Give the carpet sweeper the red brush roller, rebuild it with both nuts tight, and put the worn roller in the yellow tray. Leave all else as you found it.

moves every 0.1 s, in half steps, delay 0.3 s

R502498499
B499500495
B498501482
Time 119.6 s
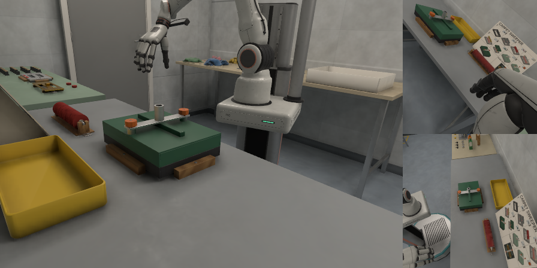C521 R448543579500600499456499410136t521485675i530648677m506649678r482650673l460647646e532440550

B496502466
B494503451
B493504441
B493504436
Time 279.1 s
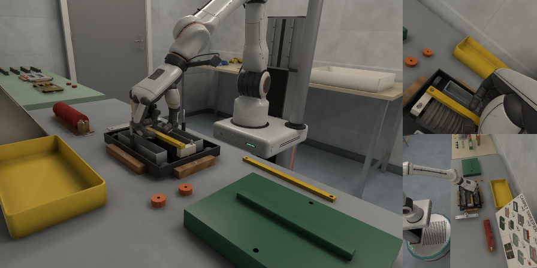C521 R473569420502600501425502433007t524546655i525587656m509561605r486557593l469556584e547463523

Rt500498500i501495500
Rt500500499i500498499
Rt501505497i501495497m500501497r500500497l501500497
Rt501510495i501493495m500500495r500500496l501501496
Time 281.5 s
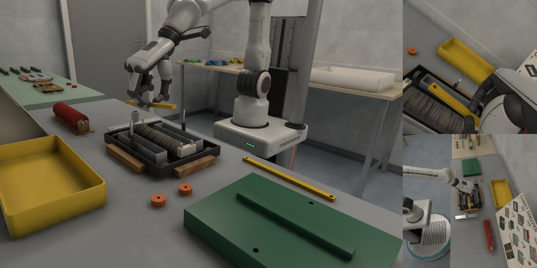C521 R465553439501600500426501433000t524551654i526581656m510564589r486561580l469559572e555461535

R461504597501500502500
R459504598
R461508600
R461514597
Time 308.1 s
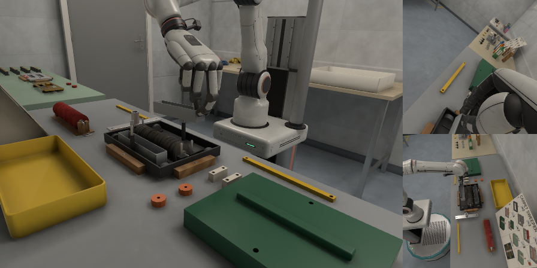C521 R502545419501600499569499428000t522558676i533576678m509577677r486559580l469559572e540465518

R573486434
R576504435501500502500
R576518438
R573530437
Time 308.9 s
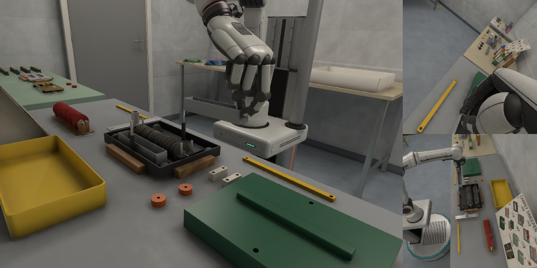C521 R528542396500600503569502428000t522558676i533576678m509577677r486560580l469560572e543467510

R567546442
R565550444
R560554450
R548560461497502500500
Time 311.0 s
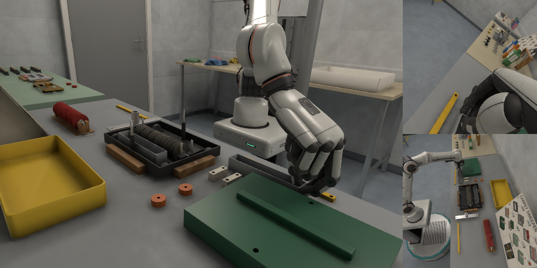C521 R556573371499600503569503428002t521556677i533579678m509580677r487560580l469560572e547477487

Rt500486500i500514500m500514500r500499503l501499505
Rt500491500m500507500r500500503l500500502
Rr500500503l500500502
Rr500501504
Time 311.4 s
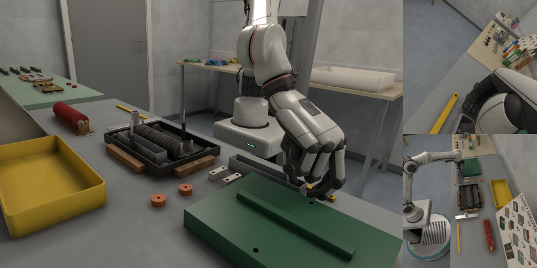C521 R556573371499600503569503428032t521540677i533593678m509595678r486557588l469557578e547477487

R500496503r500500503l500500502
R495474504499502498500r500500503l500500502
R489444509499506498500
R468434524496518498500l501499501
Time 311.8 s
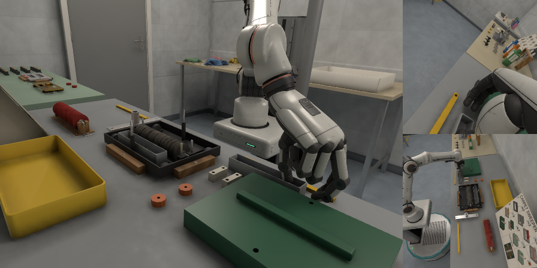C521 R556573371499600503569503428049t521531677i533602678m509602678r486557591l469556582e547477487

R443446542495532497500l501499501
R427466556493544495500
R419480559493548495500
R416488562493550498500
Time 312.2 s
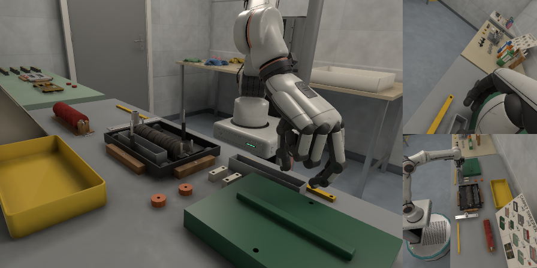C521 R552564373500600502564501423049t521531677i533602678m509602678r486557594l469556584e547474493

R414490563494550499500
R414490563493550501500
R416490562493550501500
R418490560494550502500
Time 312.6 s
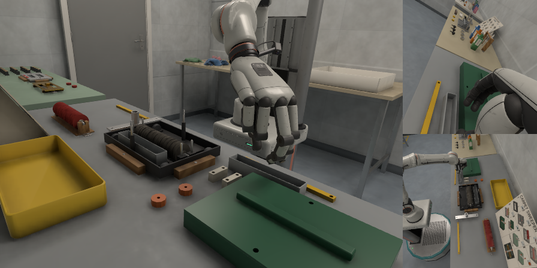C521 R535559384503600495533495406049t521531677i533602678m509602678r486557594l470555584e548466511

R416490562493550504500
R419492559494548505500
R427492556494546505500
R431492549495542507500
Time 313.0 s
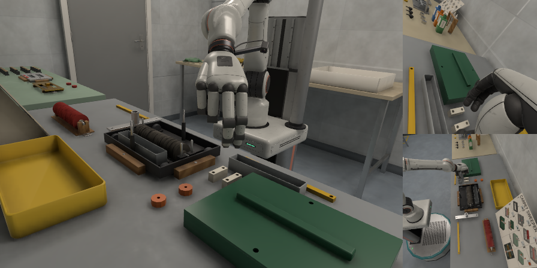C521 R516556397502599489495489401049t521531677i533602678m509602678r486557594l470555584e552462527

R438494544497538505500
R442494540497534505500
R447498539498532507500
R448502538499530506500
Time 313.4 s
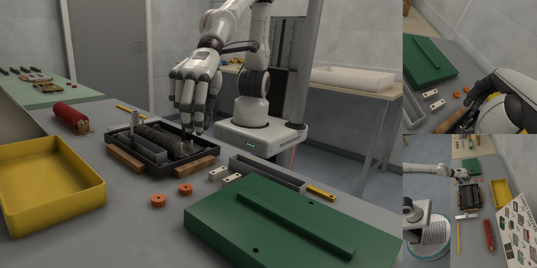C521 R500555409495598483461483410049t521531677i533602678m509602678r486557594l470555584e557461537

R450506534499530506500
R451510532499528506500
R468528524499520506500
R480540514501512504500
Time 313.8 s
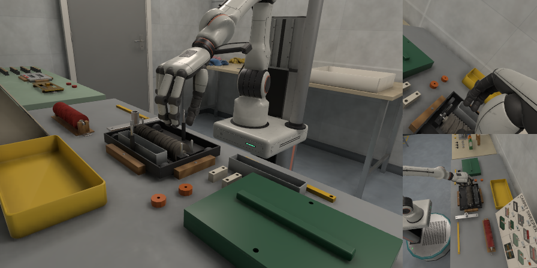C521 R486555418488598482438479425049t521531677i533602678m509602678r486557594l470555584e559461541

R491528505
hold
R501498502498500501500
hold
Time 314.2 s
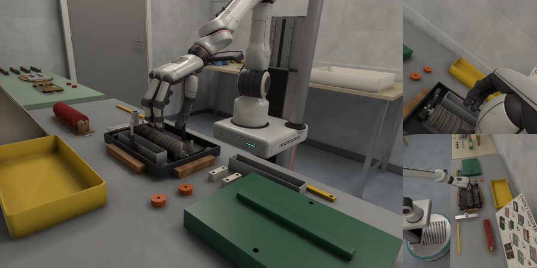C521 R480560422484597483429477433049t521531677i533602678m509602678r486557594l470555584e558461539

hold
R499516498
R499530498
R499530498
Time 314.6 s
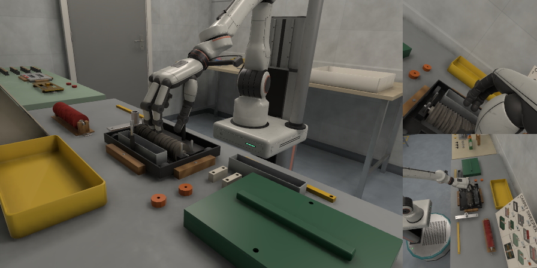C521 R479561422483597483429476434049t521531677i533602678m509602678r486557594l470555584e557461539

R497522500
R497518500
R498518501
R498516501
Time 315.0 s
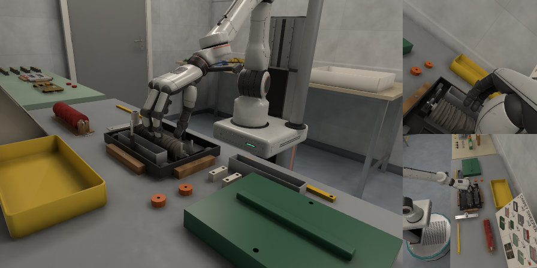C521 R479567421483597483429476434049t521531677i533602678m509602678r486557594l470555584e555461535

R497514500
R500508500
R501506502
hold
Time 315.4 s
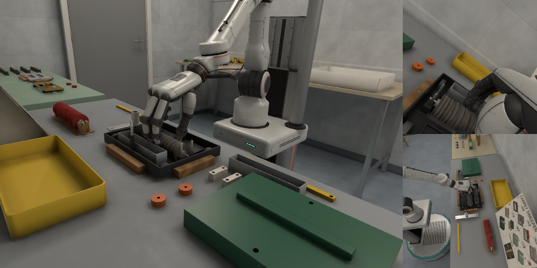C521 R478570421483597483429476434049t521531677i533602678m509602678r486557594l470555584e554461534

Rm500502501
Ri500497500
Ri500495500m500501500
Ri500495500
Rt501506499i500497499m500498499r500500499
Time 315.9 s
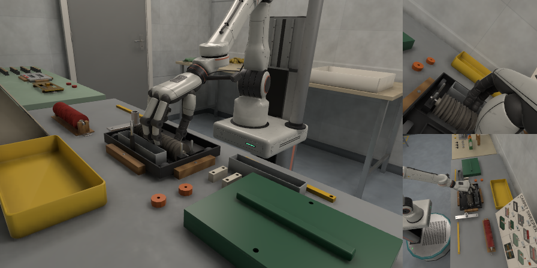C521 R478571421482597482429475434048t521532676i533602678m509600678r486557594l470555584e554461533

Rt502520496i499491498m500491498r500500496l500501497
Rt503533491i498485496m499485496l501501496
R498502501t504536489i498482495m499484495r500500496
R498494501t504537489i498481495m499483495r500500496l501501497
R498482501r500500496l501501497
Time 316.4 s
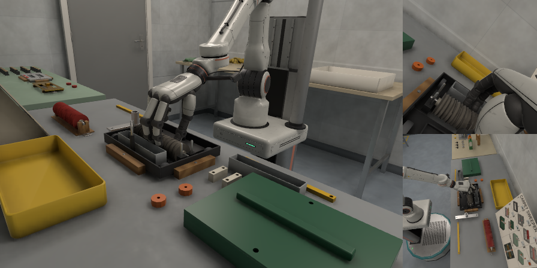C521 R478571421482597482429475434044t521534676i533599678m509599677r486557592l470556582e554461533

R498464501r500500496l500501497
R498452501m500484494r499501496l500501497
R501446502
R501444502r500501496l500501497
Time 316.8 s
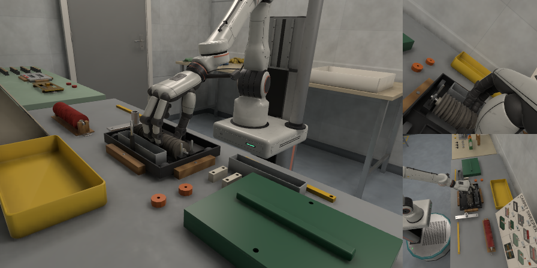C521 R478569421483597483429476434042t521534676i533598678m508598678r486557587l470557578e554461534

R500442500
R500446500r500501497l500501497
R501468502
Rr499502498
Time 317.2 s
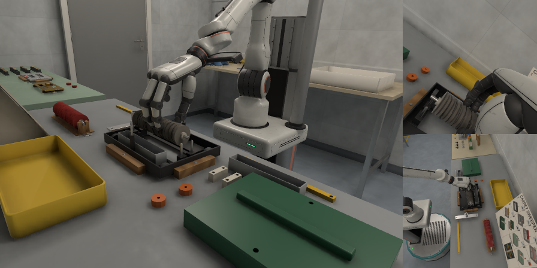C521 R478557421483597483429476434042t521534676i534598678m509598678r486558582l469559574e557461539

hold
R498498501
hold
hold
R473484533
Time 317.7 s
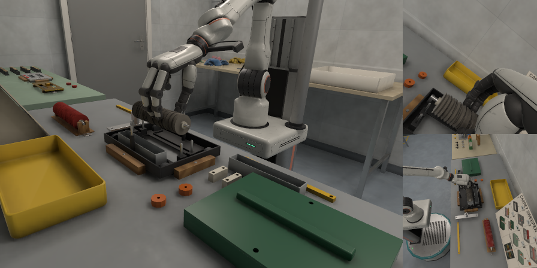C521 R479552421483597483429476434042t521534676i534598678m509598678r486560580l469560572e559461541

R446470563
R435472575
R438486569
R440494568
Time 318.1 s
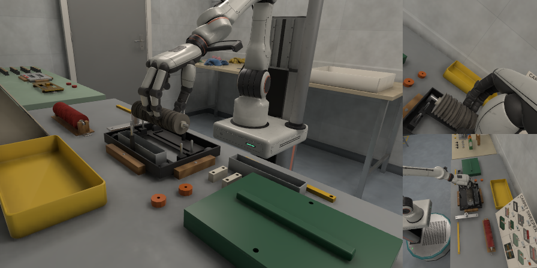C521 R474550425483597483429476434042t521534676i534598678m509598678r486560579l469560572e561462544

R440496568
R439498571
R436498573
R433500576
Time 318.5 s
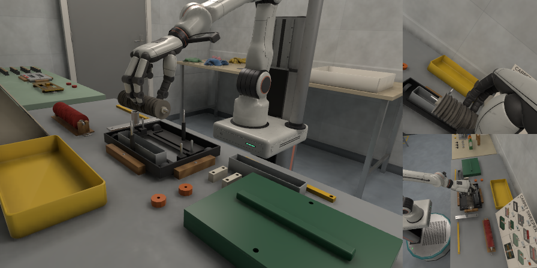C521 R463547438484597482429476434042t521534676i534598678m509598678r486560579l469560572e564462544

R430504579503502503500
R428508580
R428512583
R428514580
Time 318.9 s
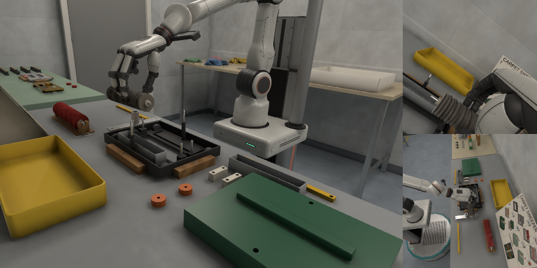C521 R449547454484597482429476433042t521534676i534598678m509598678r486560579l469560572e564462541

R430524579
R432534577501500502500
R439548571
R447558562
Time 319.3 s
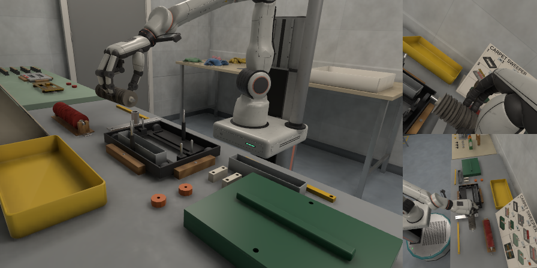C521 R433549471483597482429475434042t521534676i534598678m509598678r486560579l469560572e557461537

R465564539
R482564522
R495550509
R501532502
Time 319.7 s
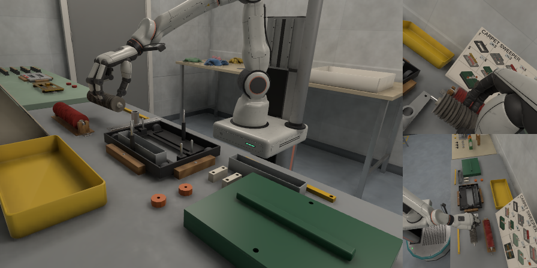C521 R418561487483597482430475433042t521534676i534598678m509598678r486560579l469560572e539463535

R503514497
hold
hold
Rt501521495i499490498m499491497
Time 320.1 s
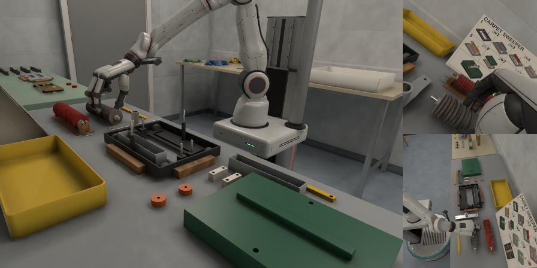C521 R416571489483597482430475434042t521534676i534598678m509598677r486560579l469560572e535464535

Rt500502500i500499500m500499500
Rt500499500i500501500m500501500
Rt500499500i500501500m500501500
Rt500499500i500502500m500502500
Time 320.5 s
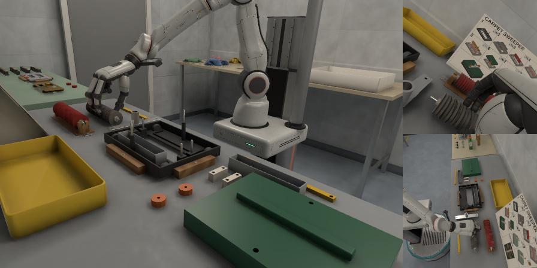C521 R416571489482597482430475434043t521534676i534598678m509598678r486560579l469560572e535464535

Rt500498500i500502500m500502500
Rt501492500i500508500m500508500r500498503l500499502
Rt501489500i500510500m500510500r500497509l501497507
R501498502t500493500i500507500m500507500r500498508l501498505
Rt500498500i500502500l501498508
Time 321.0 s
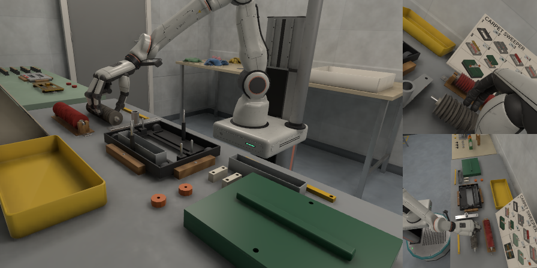C521 R416571489482597482430475434049t521531677i534601678m509601678r486560579l469560572e535464535

Rr500500503
Rr500500503l501498504
R500484500r500500503l501500502
R500456500r500500503
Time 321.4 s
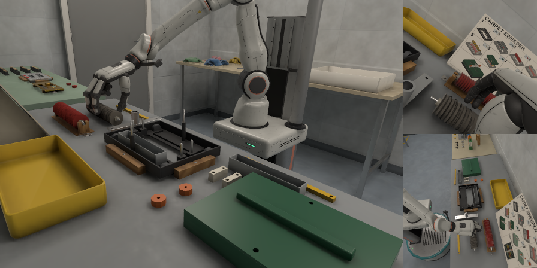C521 R416572489482597482430475434067t521522677i534610678m509610678r486557588l469557579e535464535

R494432492502500499500r500500503l500500501
R479422481503500497500
R460434468503500495500
R439458454506500492500
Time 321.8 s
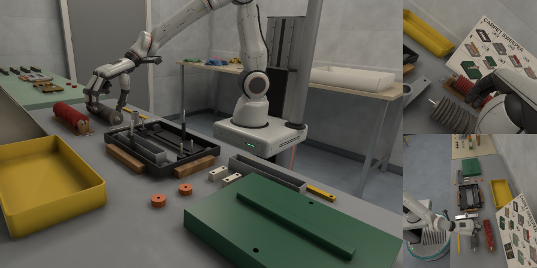C521 R416567489482597482430475434067t522522677i534610678m509610678r486557592l470556584e537463535

R429482445506500492500
R427494443508500494500
R439506452506500495500
R460522468
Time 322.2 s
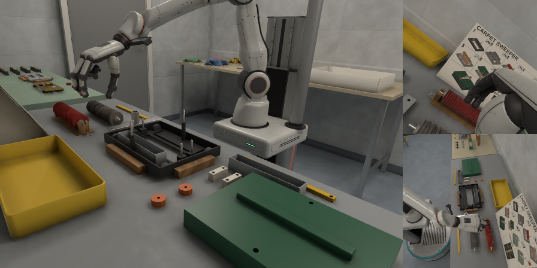C521 R408554482487598486429480433066t522522677i534610678m509610678r486557594l469555584e533464534

R479524481501500502500
R494512492
hold
hold
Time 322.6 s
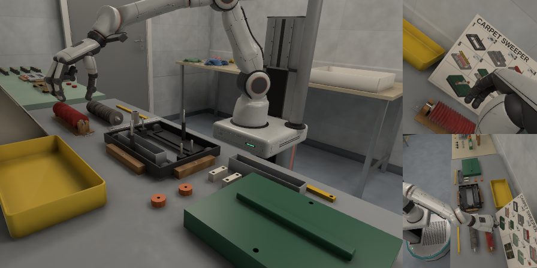C521 R394557472493599491428489432066t522522677i534610678m509610678r486557594l469555584e517471528

hold
hold
hold
hold
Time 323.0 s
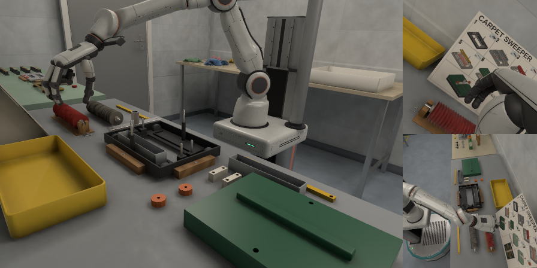C521 R394558471492599491428488432066t522522677i534610678m509610678r486557594l469555584e517471528

R504498502
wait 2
R501498502
R501500502
R500514500
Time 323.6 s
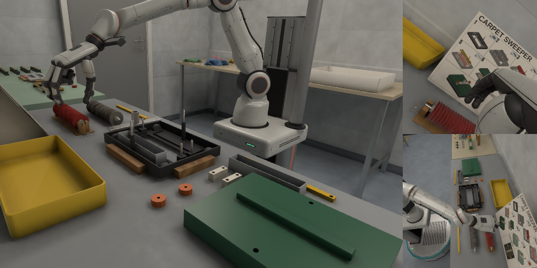C521 R394558471491599491428488432066t522522677i534610678m509610678r486557594l469555584e517471528

R500532497500502500500
R500544497
R500542497
R499530498498500501500
R500520500
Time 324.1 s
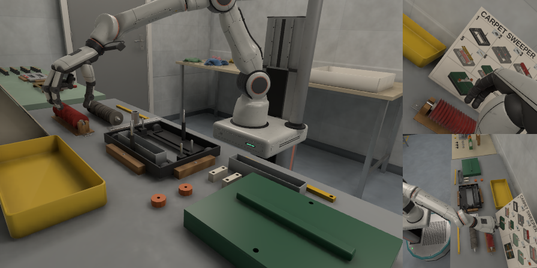C521 R394563471492599491427488432066t522522677i534610678m509610678r486557594l469555584e516472527

R501510502
hold
hold
hold
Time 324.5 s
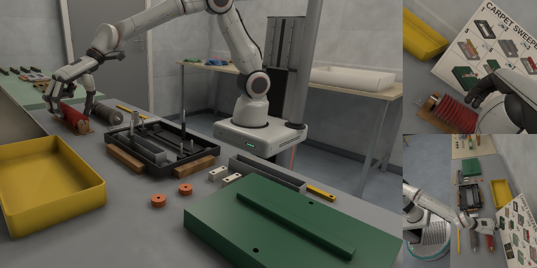C521 R393570471491599491427487432066t522522677i534610678m509610678r486557594l469555584e513473527

hold
Rt500503500i500497500m500498500
Rt500505500i500495500m500495500
Rt500505500i500495500
Rt500505500i500495500m500495500
Rt500504500i500495500m500495500
Rt500504500i500495500m500495500
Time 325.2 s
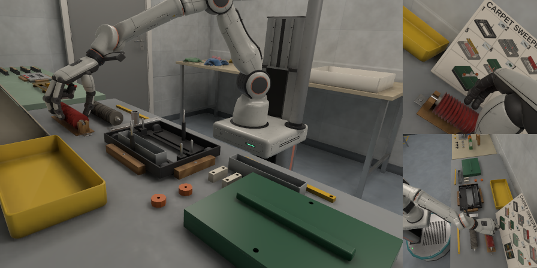C521 R393570471491599491427487432059t522526677i534606678m509607678r486557594l469555584e513473527

Rt500504500i500494500m500495500
Rt499504500i500501500m500495500
Rt500505499i500497499m500498499
R503498500t501519495i499490497m500492497r500501497l501501497
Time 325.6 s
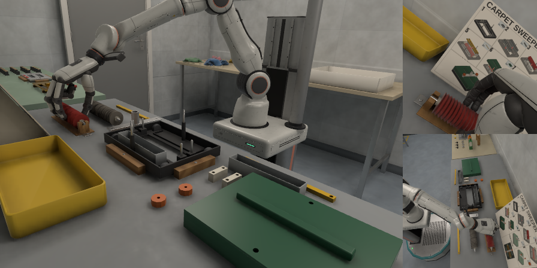C521 R393570471491599491427487432048t522531677i534600678m509601678r486557594l469555584e513473527

Rt502532491i498484496m499486495r500500496l501501496
Rt503536489i498482496m499483494r500500496
Rt503536490i498481496m499482494r500500496l501501496
R501488502t503536489i498481495r500500496
R501478502r500501496l501501497
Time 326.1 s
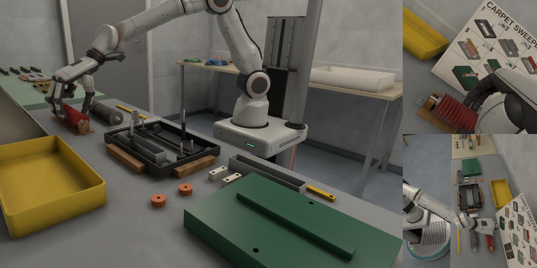C521 R393570471491599491427487432044t522534676i534599678m509600678r486558591l470556582e513473527

R501462502r500501496l500501497
R503452500
R503446500t504536489r499501496l500501497
R503448500
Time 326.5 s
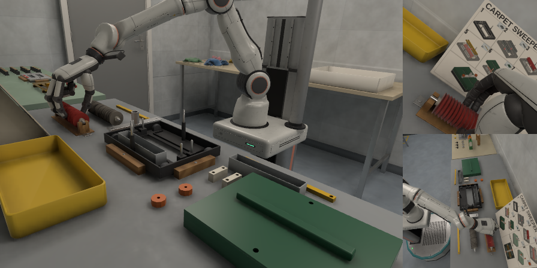C521 R393568471491599491427487432044t521534676i534598678m509599678r486558586l470557578e514473527

R500464500r500501497l500501497
hold
Rr500502498
hold
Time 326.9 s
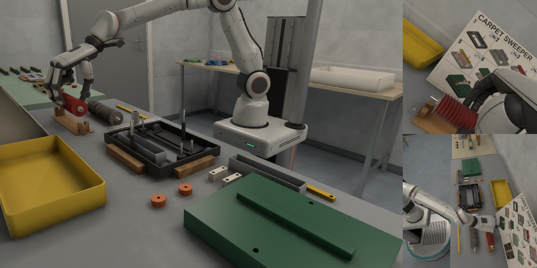C521 R393558471491599491427487432044t521534676i534598678m509599678r486559582l469559574e517471528

R507496499
R536484484498500501500
R569472461
R587472451498500504500
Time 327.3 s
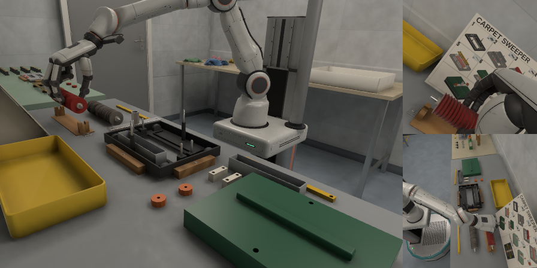C521 R393556471491599491427487432044t521534676i534598678m509599678r486560579l469559572e517471528

R590482449
R589488450498500501500
R590488449498498501500
R590488452498498501500
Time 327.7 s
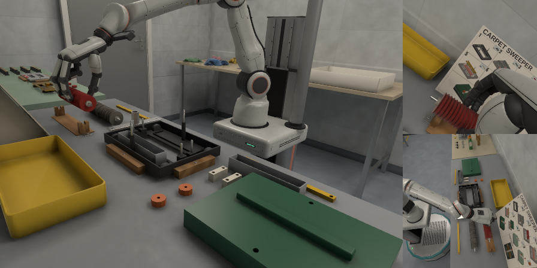C521 R405552464490599489427485433044t521534676i534598678m509599678r486560579l469559572e527467528

R591488450497498503500
R590488449
R587490451497500500500
R589490450497500500500
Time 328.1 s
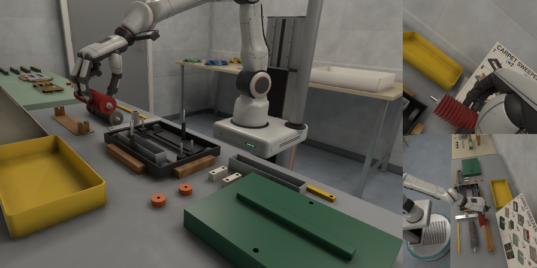C521 R427550451487598488428482433044t522534676i534598678m509599678r486560579l469559572e545462531

R590490449498498501500
R590492449498498501500
R589494450497500500500
R589496450497500500500
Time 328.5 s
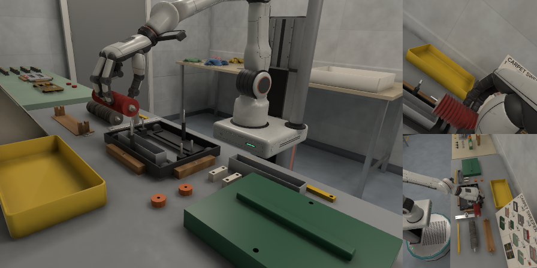C521 R444548441486598486428480434044t522534676i534598678m509599678r486560579l469559572e553461535

R587500449496498501500
R583518452
R571540460497500500500
R544562474
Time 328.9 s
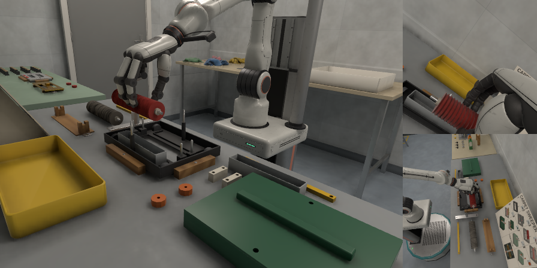C521 R466547429483597485429477434044t522534676i534598678m509599678r486560579l469559572e560461541

R518574490
R503566500
R501550502
R500526503
